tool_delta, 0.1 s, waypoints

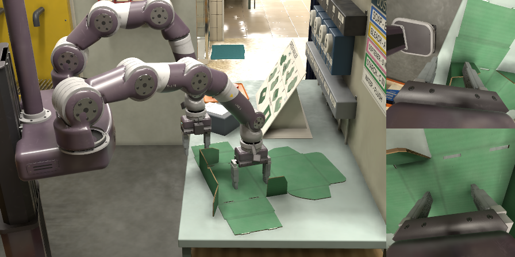R 157 894 1410, 0 100 0, -97 0 -26, 94. L -15 846 1547, -1 100 0, 97 1 24, 62. Base. Camera 909, -1 44 90, 100 3 0

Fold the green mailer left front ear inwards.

R500502512501500500501 L467501501501501498501 B500499500
